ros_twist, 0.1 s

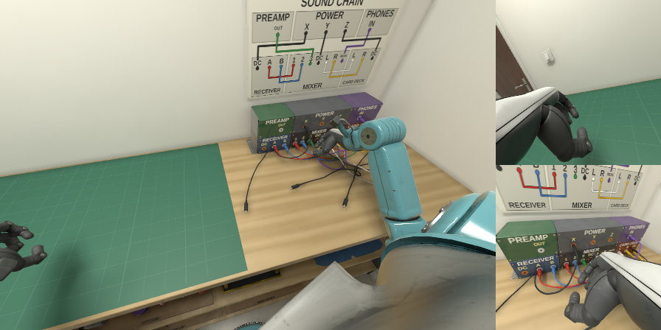R 423 -489 105, 43 38 -82, 53 -84 -12, 11, tips 17 28 106, 17 66 108, 7 43 74. L 525 242 119, 38 -28 -88, -90 -32 -29, 12, tips 17 -28 107, 17 -66 108, 6 -44 74. Base. Head -33 45. Camera 150 -44 510, 59 -39 -71, -55 -84 0

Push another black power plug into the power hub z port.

right_twist: {linear: {x: -0.039, y: 0.067, z: -0.044}, angular: {x: -0.06, y: -0.14, z: 0.98}}
right_gripper: {position: 0.011}
right_thumb: {thumb_x: 0.000, thumb_y: 0.000, thumb_z: 0.000}
right_index: {index_x: 0.000, index_y: 0.000, index_z: 0.000}
right_middle: {middle_x: 0.000, middle_y: 0.000, middle_z: 0.000}
left_twist: {linear: {x: 0.000, y: 0.000, z: 0.000}, angular: {x: 0.00, y: 0.00, z: 0.00}}
left_gripper: {position: 0.012}
left_thumb: {thumb_x: 0.000, thumb_y: 0.000, thumb_z: 0.000}
left_index: {index_x: 0.000, index_y: 0.000, index_z: 0.000}
left_middle: {middle_x: 0.000, middle_y: 0.000, middle_z: 0.000}
cmd_vel: {linear: {x: 0.000, y: 0.000}, angular: {z: 0.00}}
head: {pan: 0.00, tilt: 0.00}
